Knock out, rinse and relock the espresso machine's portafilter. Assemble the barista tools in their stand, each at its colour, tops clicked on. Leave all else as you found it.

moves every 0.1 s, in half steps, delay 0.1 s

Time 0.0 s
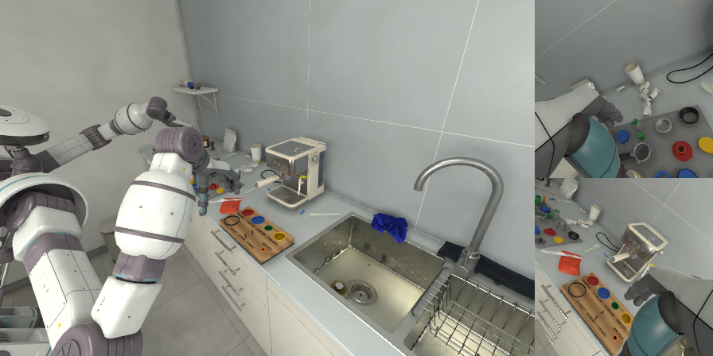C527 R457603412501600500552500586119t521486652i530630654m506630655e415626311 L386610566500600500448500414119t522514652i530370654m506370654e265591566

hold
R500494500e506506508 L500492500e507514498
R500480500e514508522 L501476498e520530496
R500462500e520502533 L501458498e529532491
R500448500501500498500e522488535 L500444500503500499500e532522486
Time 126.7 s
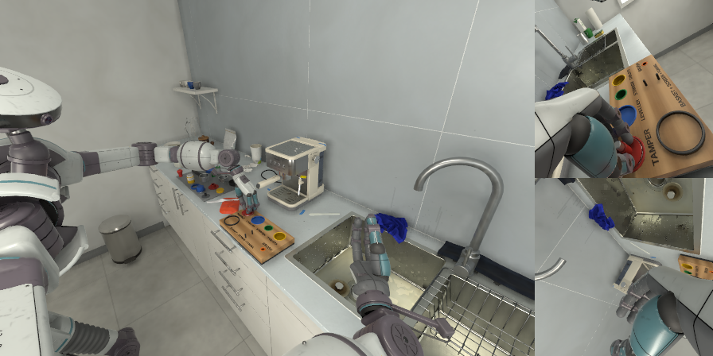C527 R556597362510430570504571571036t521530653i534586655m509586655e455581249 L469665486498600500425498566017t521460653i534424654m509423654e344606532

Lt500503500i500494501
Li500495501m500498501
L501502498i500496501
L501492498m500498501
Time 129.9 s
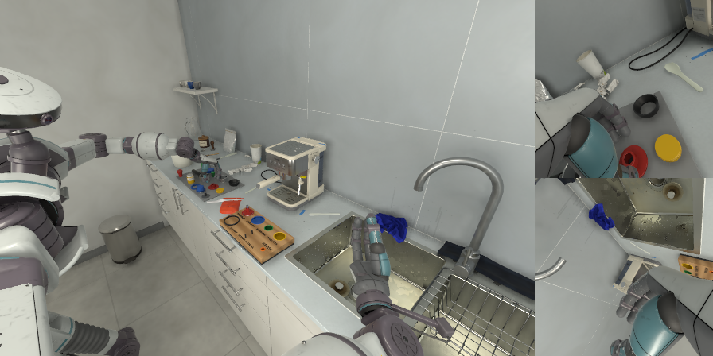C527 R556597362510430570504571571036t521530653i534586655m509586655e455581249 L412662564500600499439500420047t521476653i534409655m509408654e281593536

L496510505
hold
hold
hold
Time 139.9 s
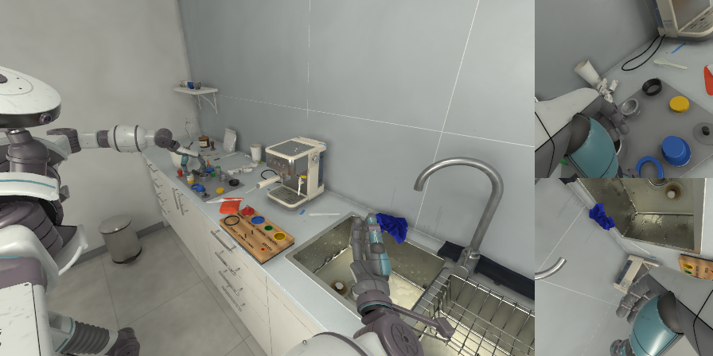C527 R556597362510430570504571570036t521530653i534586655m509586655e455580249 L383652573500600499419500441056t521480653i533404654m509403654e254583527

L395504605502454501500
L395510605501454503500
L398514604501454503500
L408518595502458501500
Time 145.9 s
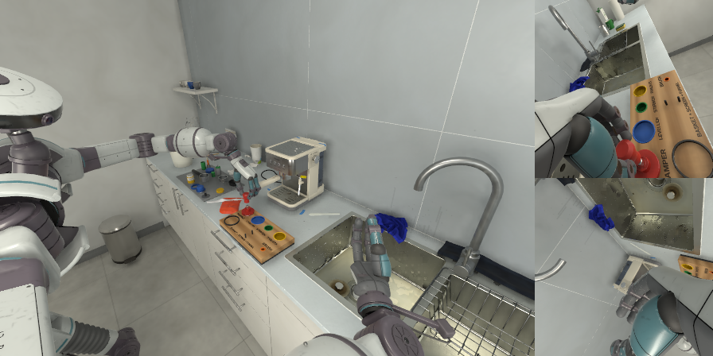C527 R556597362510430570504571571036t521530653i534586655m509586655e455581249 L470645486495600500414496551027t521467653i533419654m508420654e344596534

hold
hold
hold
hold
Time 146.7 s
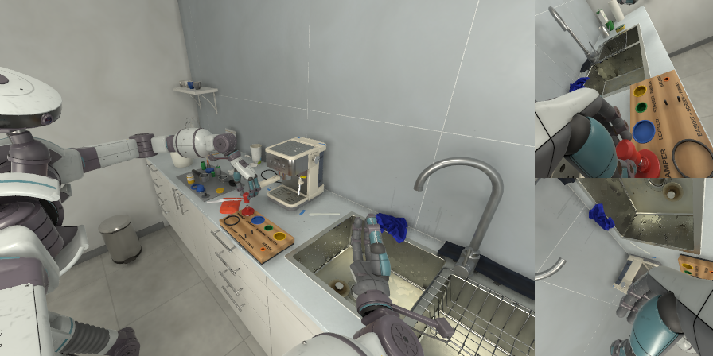C527 R556597362510429570504571571036t521530653i534586655m509586655e455581249 L470645486496600500414497552027t521467653i533419654m508420654e344596534

L499518497504500499500
L499522497504500499500
L500518500
L500518500
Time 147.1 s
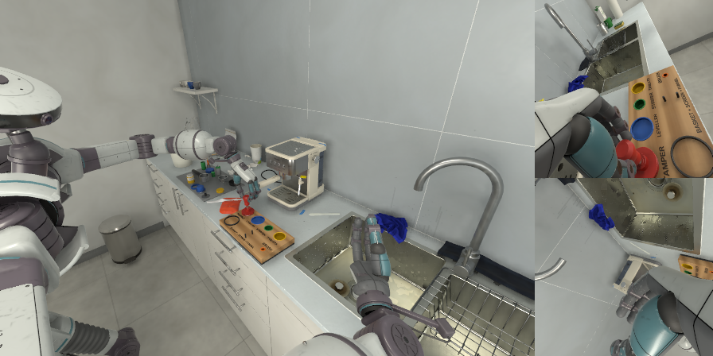C527 R556597362510430570504571571036t521530653i534586655m509586655e455581249 L470648486496600502414496551027t521467653i533419654m508420654e343597534

L500520500
L500514500
hold
hold
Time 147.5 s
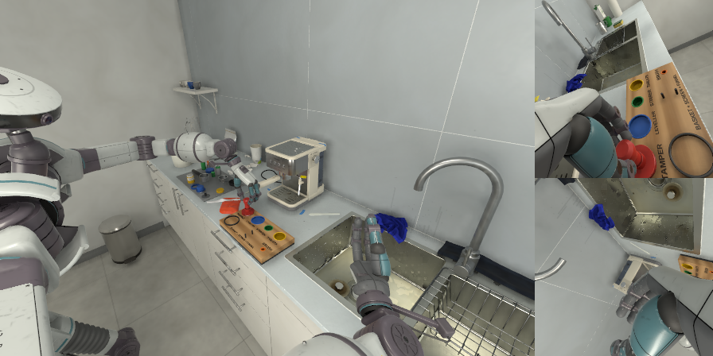C527 R556597362510430570504571571036t521530653i534586655m509586655e455581249 L470652486496600502414496551027t521467653i533419654m508420654e343599533

hold
hold
L500502500
L500506500t503470490i498515495m500515493
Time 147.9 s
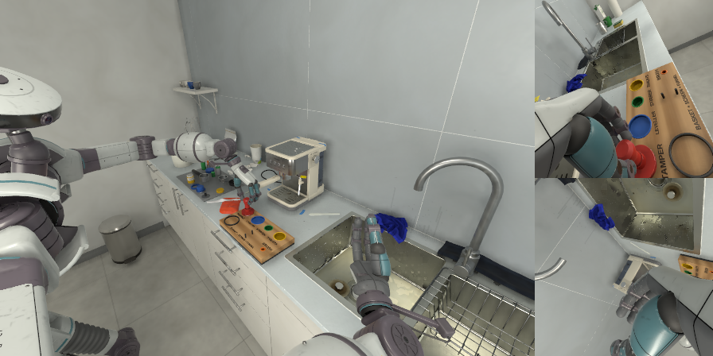C527 R556597362510429570504571571036t521530653i534586655m509586655e455581249 L470652486496600502414496551027t521467653i533419654m508420654e343599533

L500510500t504458483i498521493m499521490
L500512500i498522493
L500516500t505456482i497523492m499522490
L500524500
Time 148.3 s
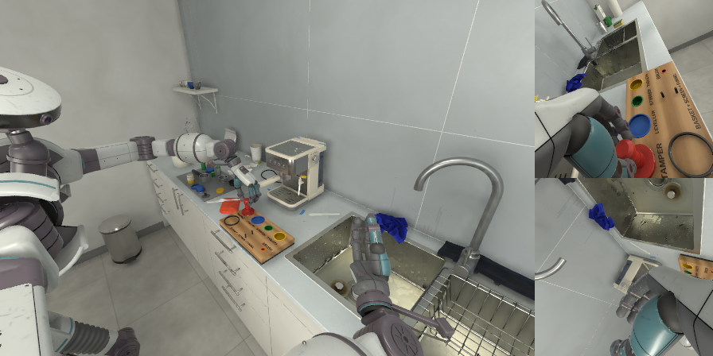C527 R556597362510429570504571571036t521530653i534586655m509586655e455581249 L470653486497600502414496551025t521466653i535420654m508422653e343599533

L500532500
L500536500
L500536500
L500534500
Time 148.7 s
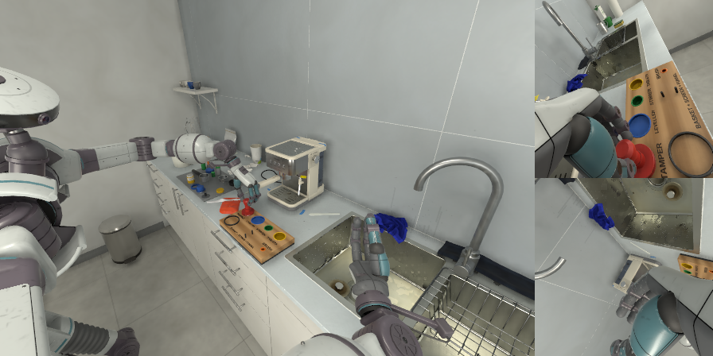C527 R555597362510429570504571571036t521530653i534586655m509586655e455581249 L470653486497600502414497551024t521466653i534421654m508422653e343600533

L500520500e500498500
L500504500
L500494500
L500486500t506455481i496521493m499520492
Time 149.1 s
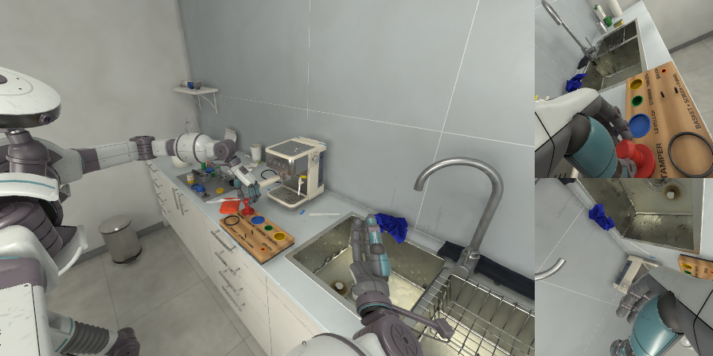C527 R556597362510430570504571571036t521530653i534586655m509586655e455580249 L470653486496600502414496551025t521467653i534421654m509422653e343599533

L500486500
hold
hold
L500498500i497523491m499521489
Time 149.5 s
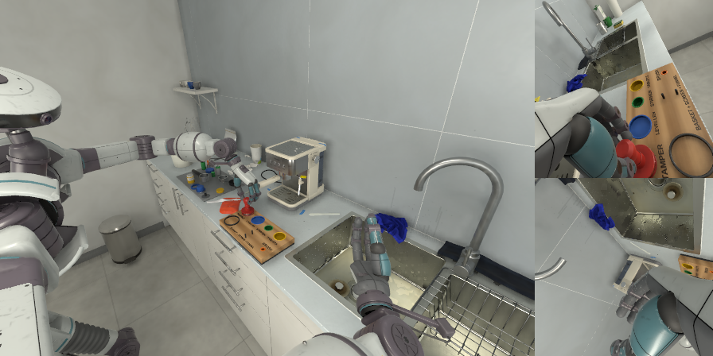C527 R556597362510429570504571571036t521530653i534586655m509586655e455580249 L470651486496600502414496551025t521466653i534420654m508421654e343598533

hold
L500500500t504466488i497518494m500516493
L500506500t501488498i499506499m501505499
L498514499t500501500i499499500m501499501
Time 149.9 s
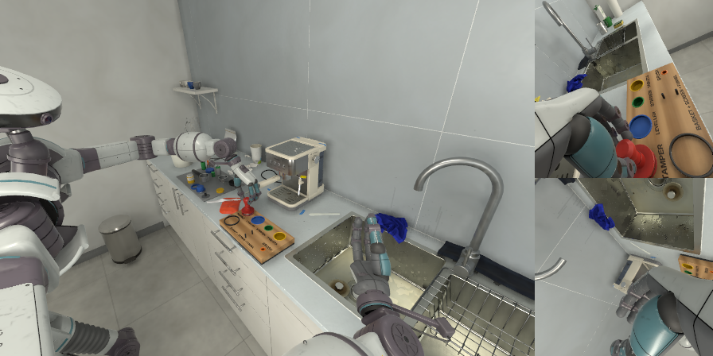C527 R556597362510429570504571571036t521530653i534586655m509586655e455580249 L470651486496600502414496551025t521466653i534420654m507422654e343598533

Lm501499500
L500504500t500500499i499499500m500498500
Lt500499499i500499500
Lt500501499i500497500m500496500
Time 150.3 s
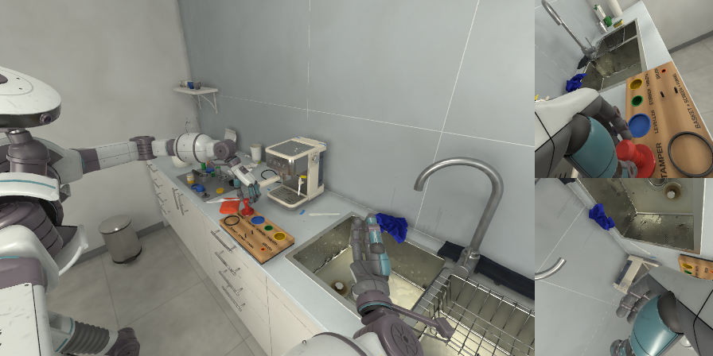C527 R556597362510429570504571571036t521530653i534586655m509586655e455580249 L470653486496600502414496551030t521469653i533418655m508420654e343599533

Lt500505500i500492500m500493500
Lt500508500i500490500m501490500
L500492500t501508500m501492500
L500480500t500504500i500497500m501495500
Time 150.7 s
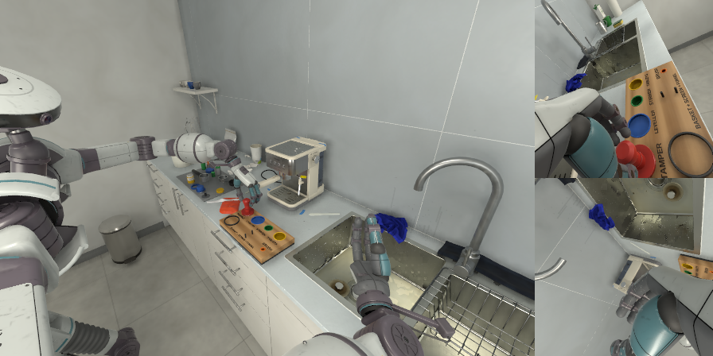C527 R556597362510429570504571571036t521530653i534586655m509586655e455580249 L470653486496600502414496551044t521475653i534409655m508411654e343599533

L500464500t500500501
L500456500
L500468500t500498500
hold
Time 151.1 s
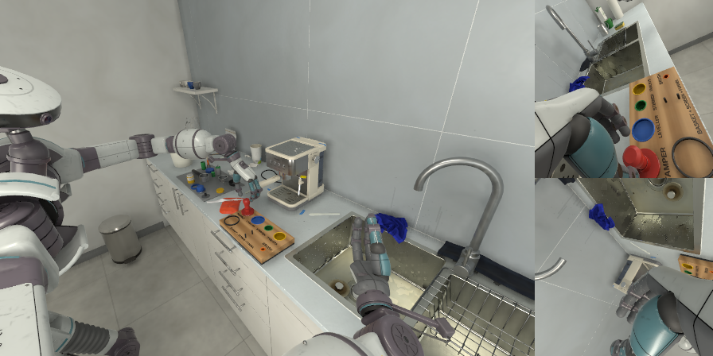C527 R556597362510429570504571571036t521530653i534586655m509586655e455580249 L470645486497600502414496551048t521477654i534408655m509408654e343597534

hold
hold
hold
hold
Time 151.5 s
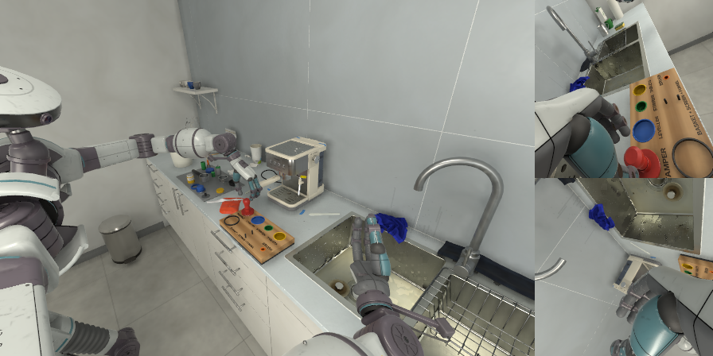C527 R556597362510430570504571571036t521530653i534586655m509586655e455580249 L470645486496600502414496551047t521476653i534408655m509408654e344596534

hold
L485468512500494500500t500504500i500497500m500496500e484476509
L469440527500484500500t500506500i500494500m500494500
L441436554501470498500t500506500
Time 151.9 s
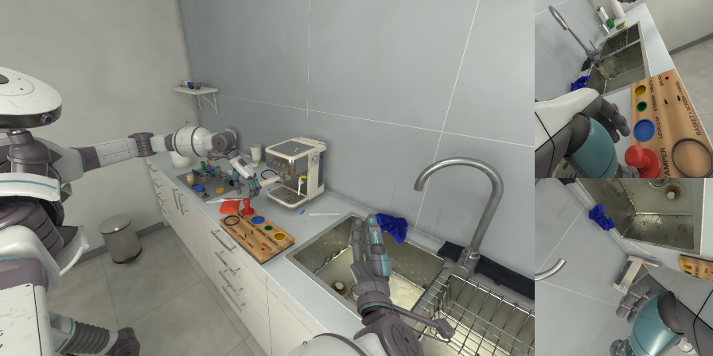C527 R556597362511430570504571570036t521530653i534586655m509586655e455581249 L468641487496600502413496549051t521478653i534406655m509406654e343595534

L415466574501458498500m500497500
L400500592501450498500e369486522
L396526597500446500500e366494515
L394542597500446500500e365500506
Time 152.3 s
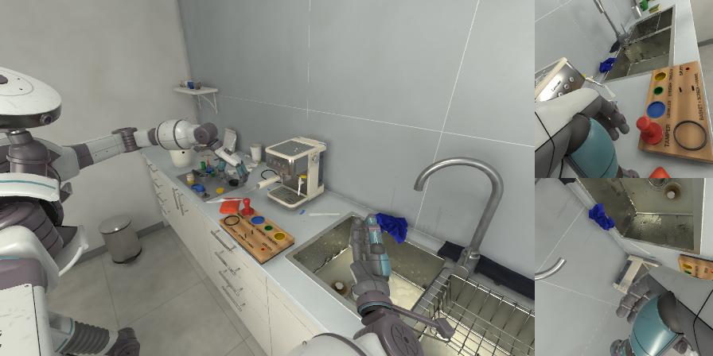C527 R556597362510429570504571571036t521530653i534586655m509586655e455581249 L451636503497600501402497521060t521482653i534402654m509402654e322589539

L394546597500446500500e367504498
L394540597501446498500e372502491
L394542597501444498500e380502486
L394542597501444498500e390498481
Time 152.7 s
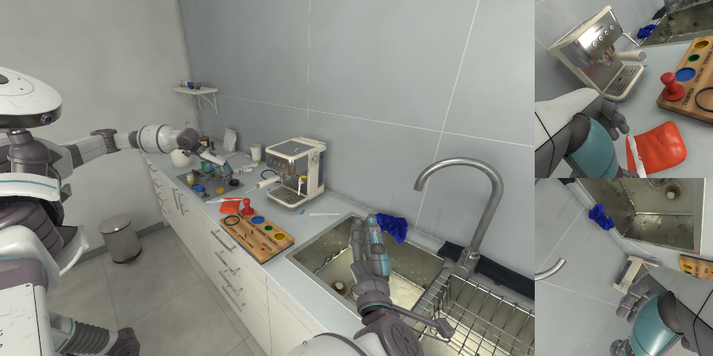C527 R556597362510430570504571570036t521530653i534586655m509586655e455581249 L430645523498600500402498482060t521482653i534402654m509402654e295590539

L394542597500446500500e400496478
L394542597502446501500e407494476
L397544593502448501500e417494475
L410540581503454499500
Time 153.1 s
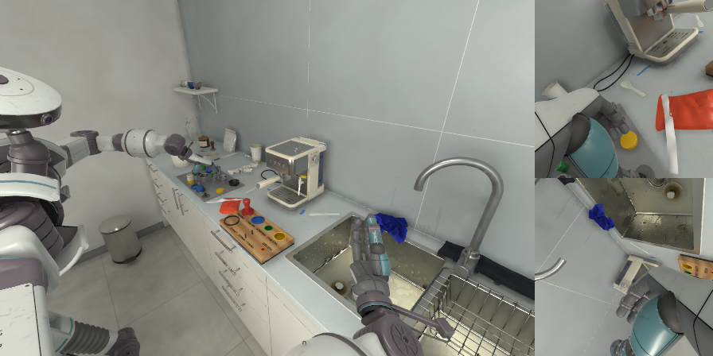C527 R556597362510430570504571570036t521530653i534586655m509586655e455581249 L408653543499600499416499445060t521482653i534402654m509402654e274589535

L426538565500462500500
L456530542502476501500
L480522521502488501500
hold
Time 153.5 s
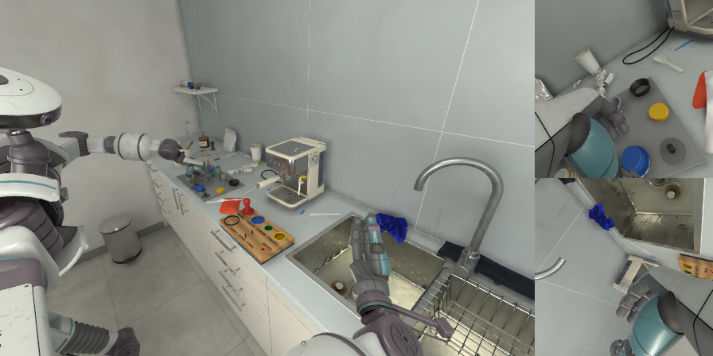C527 R556597362510430570504571571036t521530653i534586655m509586655e455581249 L395660554500600500431500428060t521482653i534402654m509402654e262589531

hold
hold
hold
L500512500t500497500i500502500m500502500
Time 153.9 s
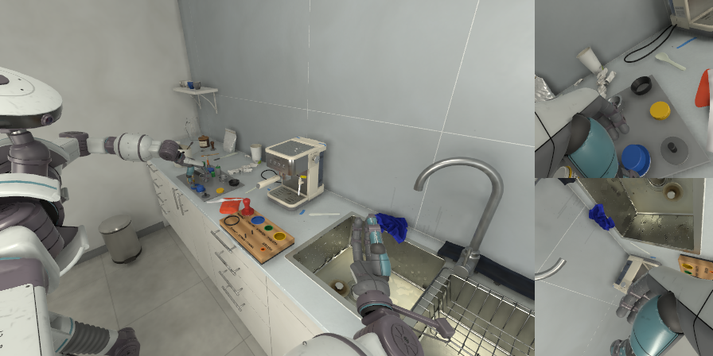C527 R556597362510429570504571571036t521530653i534586655m509586655e455581249 L395661555500600500432500427060t521482653i534402654m509402654e262589531

L500526500t500494500i500505500m500505500
L500534500
L500530500t500496500i500505500m500505500
L500526500t500497500i500505500m500505500
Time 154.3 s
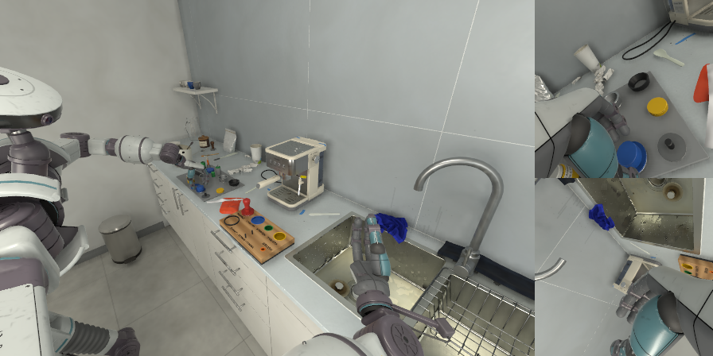C527 R556597362510430570504571571036t521530653i534586655m509586655e455581249 L395666555500600500432500427050t521477653i534406655m509406654e263590531

L500518500t500497500i500505500m500505500
Lt500497500i500505500m500505500
L500502500t500496500i500505500m500505500
Lt500496500i500505500m500505500
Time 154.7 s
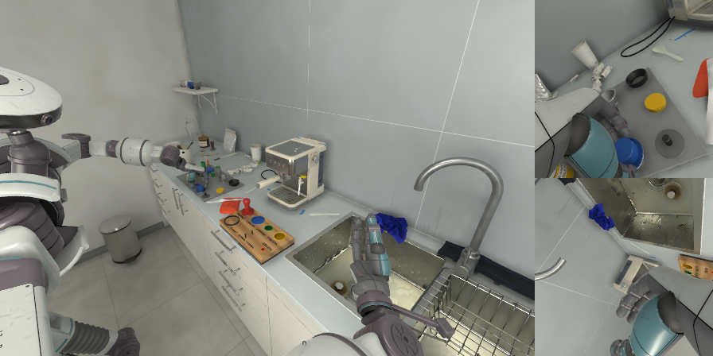C527 R556597362510429570504571571036t521530653i534586655m509586655e455581249 L395669555500600500432500427041t522474653i534413655m509413654e263591531

Lt500496500i500505500m500505500
Lt500496500i500505500m500499500
Lt499500500i500501500m501500500
Lt500494499i500502499m500503499
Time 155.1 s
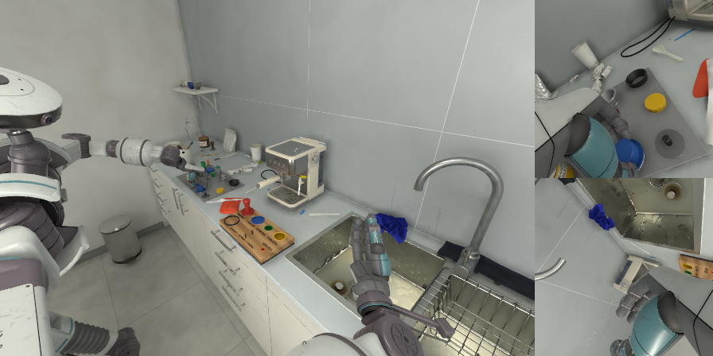C527 R556597362510429570504571571036t521530653i534586655m509586655e455581249 L395669555500600500432500427034t522471653i534417655m509415655e263591531

Lt501487497i499505498m500507498
L503496497t501488497
L519470481500504500500t501488498i499506499
L542440459500510500500t501487498i499507499m500507498
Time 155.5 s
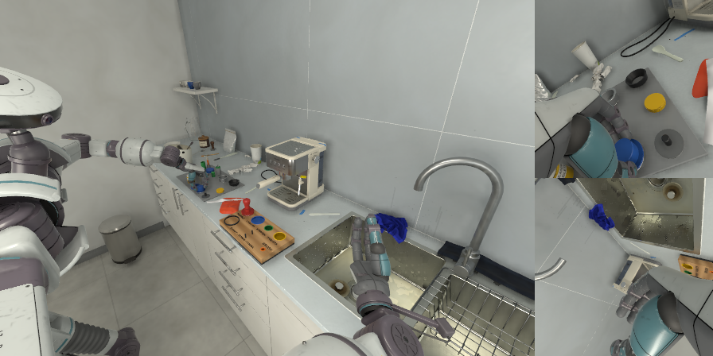C527 R556597362510430570504571571036t521530653i534586655m509586655e455581249 L395669554499600500431500427032t521469653i534417654m509416654e263591531

L570426433500518500500t501485497i499508499e548490519
L589432415499522502500t502484496i499509498m499508497
L601440406499524502500t502483496m499509497
L602446402497524501500
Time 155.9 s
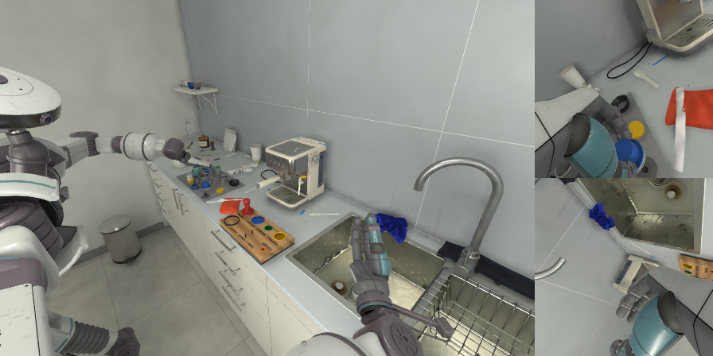C527 R556597362510429570504571571036t521530653i534586655m509586655e455581249 L410655540499600500423500436031t522469653i534418655m509417654e272590534

L599446403498524499500e603502521
L599444403500524500500e608494519
L599444403500526500500e614492514
L600446401498526499500e618494509
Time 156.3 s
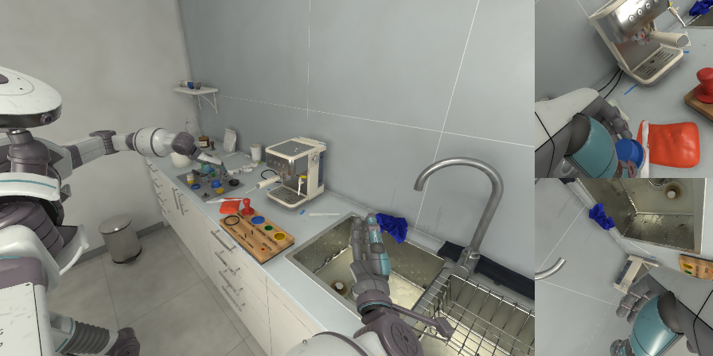C527 R556597362510429570504571571036t521530653i534586655m509586655e455580249 L430644520499600500413499451031t522469653i534418655m509417654e293591539

L601446404498524499500e619492504
L601446404498524499500e624488497
L599444403498526499500e622484490
L597450403500526500500e622484483
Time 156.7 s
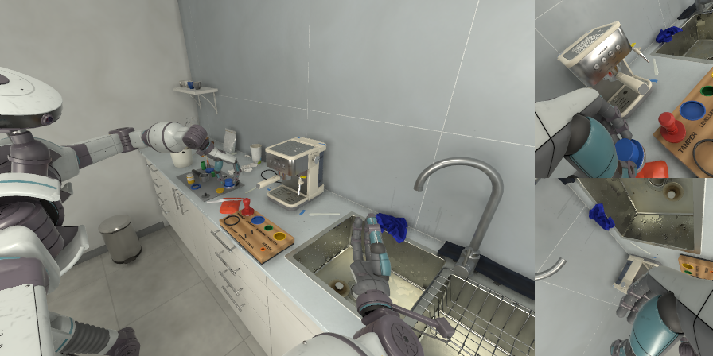C527 R556597362510429570504571571036t521530653i534586655m509586655e455581249 L451633500498600499406498467031t522469653i534418655m509417654e318589540

L599466403500524500500e622488477
L596492406498524499500e616500471
L580548422498520499500e588528471
L563594441499516497500e562552473
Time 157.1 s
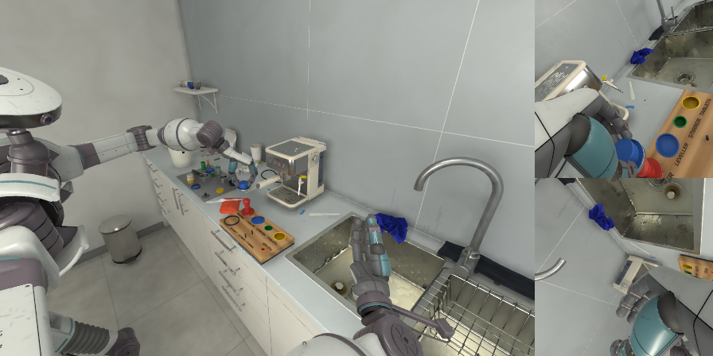C527 R556597362511429570504571571036t521530653i534586655m509586655e455581249 L471629481498600499401497484031t522469653i534418655m509417654e344587535

L545628456499510497500e543568475
L538622464499508497500e534566476
L526594475501506498500e522550480
L514562484501504498500e513534488
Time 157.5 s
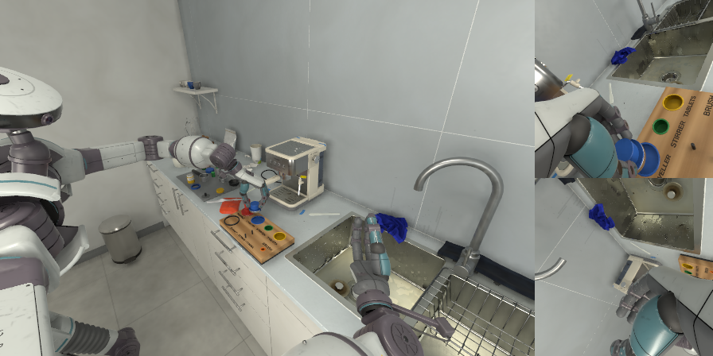C527 R556597362510430570504571571036t521530653i534586655m509586655e455581249 L480652471497600498400497492031t522469653i534418655m509417654e355598529

L506526494
hold
L499498502
hold
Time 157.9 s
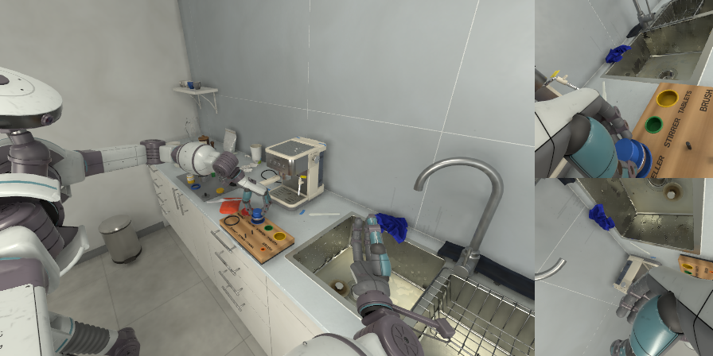C527 R556597362510429570504571571036t521530653i534586655m509586655e455581249 L482658470498600499400498493031t522469653i534418655m509417654e357603528

hold
hold
hold
hold
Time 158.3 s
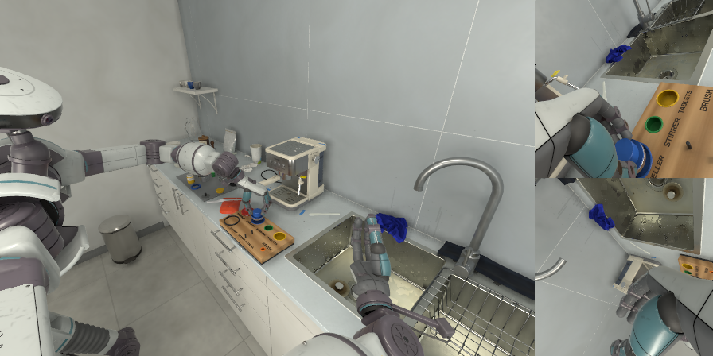C527 R556597362510429570504571571036t521530653i534586655m509586655e455581249 L482658470498600499400498493031t522469653i534418655m509417654e357603528

Lt500484496m500508498
hold
hold
L500504500500502500500
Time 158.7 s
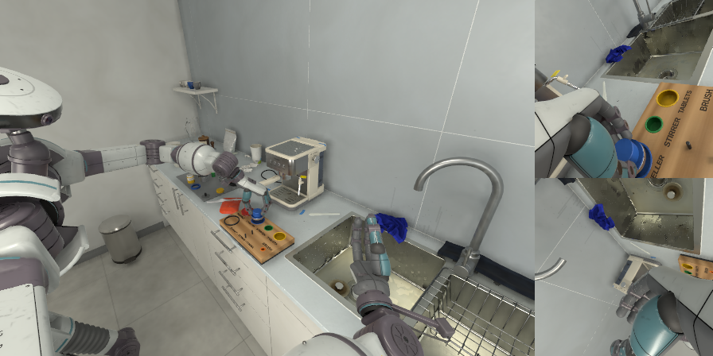C527 R556597362510430570504571571036t521530653i534586655m509586655e455581249 L482658470498600499400498493031t521469653i534418655m509417655e357603528

L500512500498502499500
L500518500496502501500
L498518499
L500514500
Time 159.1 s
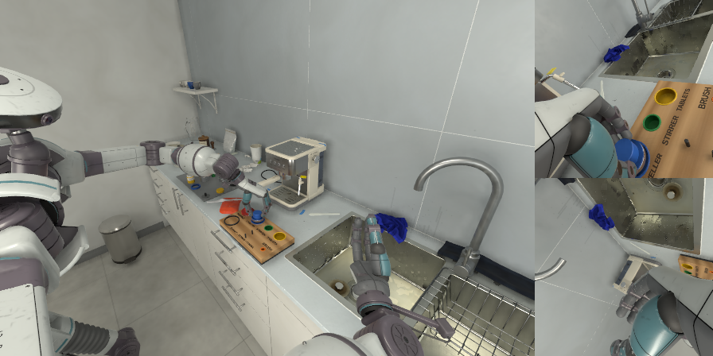C527 R556597362510430570504571571036t521530653i534586655m509586655e455581249 L482661470498600497400498494031t521469653i534418655m509417655e356604527

L500512500
L500510500
L500512500
L500510500
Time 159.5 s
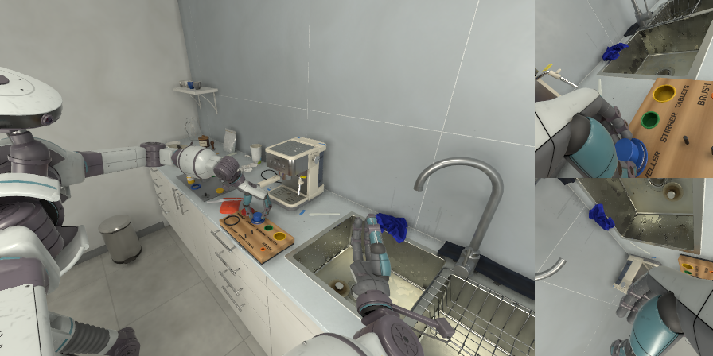C527 R556597362510429570504571571036t521530653i534586655m509586655e455581249 L482663470498600497400498494031t521469653i534418655m509417655e356606527

hold
hold
hold
L500504500t501487497i499507498m500506498
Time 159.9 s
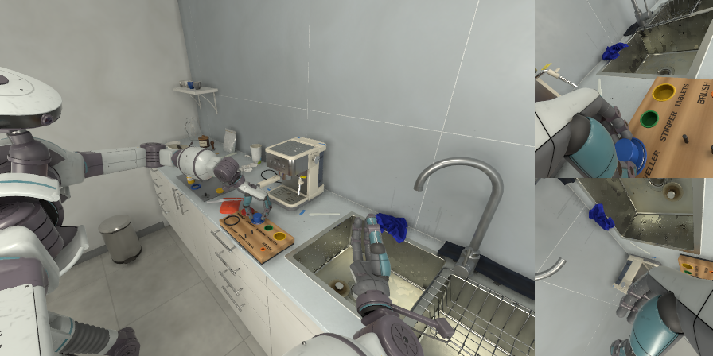C527 R556597362510429570504571571036t521530653i534586655m509586655e455581249 L482664470498600497400498494031t521469653i534418655m509417655e356607527

Lt501495499i500503499m500502499
Lt500501500i500499500m500499500
hold
Li500499500m500499500
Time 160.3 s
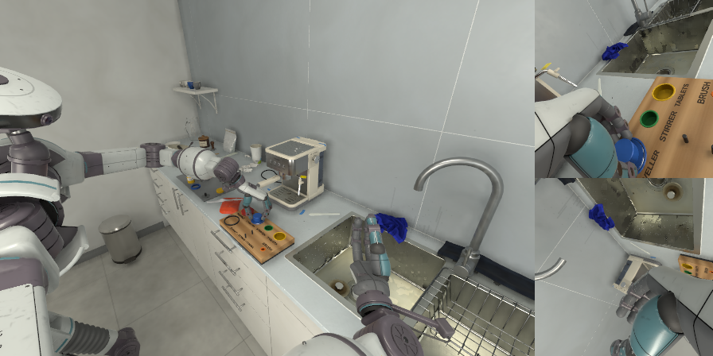C527 R556597362510429570504571571036t521530653i534586655m509586655e455581249 L482664470498600497400498494034t521471653i534417655m509416654e356607527

Lt500501500i500499500m500499500
Lt500502500i500497500m500497500
Lt500506500i500492500m500492500
Lt500508500i500490500m500491500
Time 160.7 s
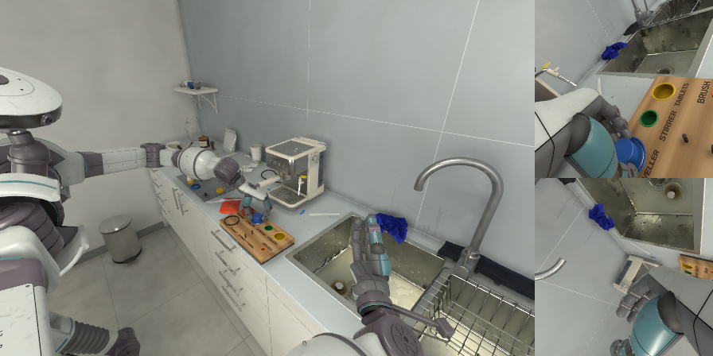C527 R556597362510429570504571571036t521530653i534586655m509586655e455581249 L482665470498600497400498494038t521473653i534415655m509414655e356607527

Lt500505500i500493500
hold
Lt501499500
L500498500
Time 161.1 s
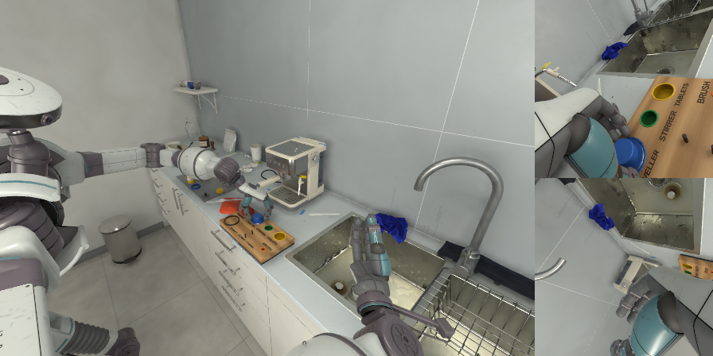C527 R556597362510429570504571571036t521530653i534586655m509586655e455581249 L482664470498600497400498494052t521478653i534407655m509406655e356607527

L500492500
L500482500
L500468500
L500456500e501474504
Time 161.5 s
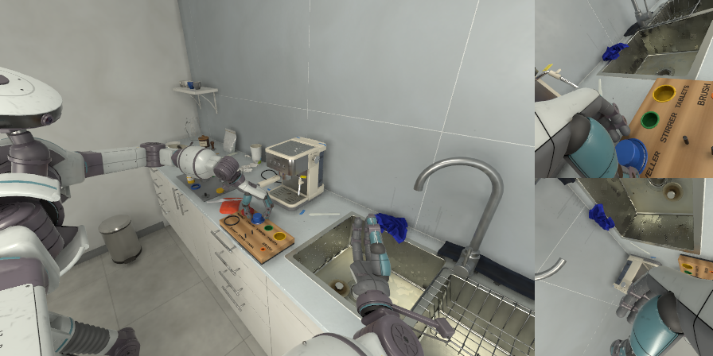C527 R556597362510429570504571571036t521530653i534586655m509586655e455581249 L482662470498600497400498494051t522477653i534407655m509406655e356606527

L500466500e501476504
hold
hold
hold
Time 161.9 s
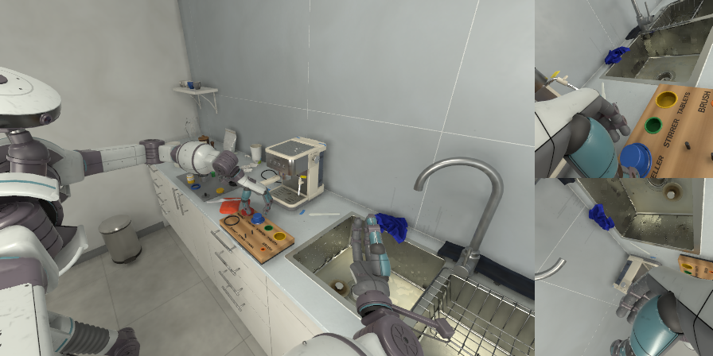C527 R556597362510430570504571571036t521530653i534586655m509586655e455581249 L482657470498600497400498494051t522477653i534406655m509406655e356602528

L500498500
hold
hold
L498498499
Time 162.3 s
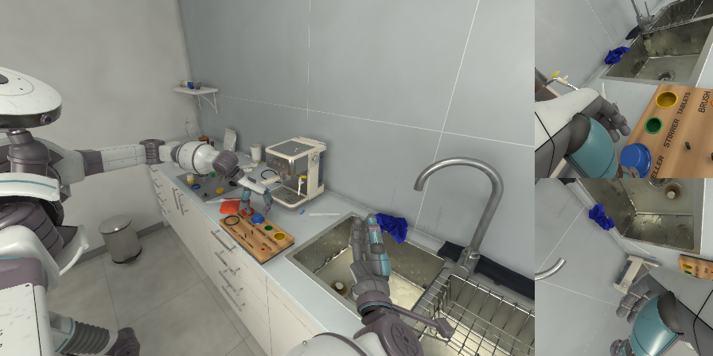C527 R556597362510429570504571571036t521530653i534586655m509586655e455581249 L482657470498600497400498494051t522477653i534406655m509406655e356602528

hold
hold
hold
hold
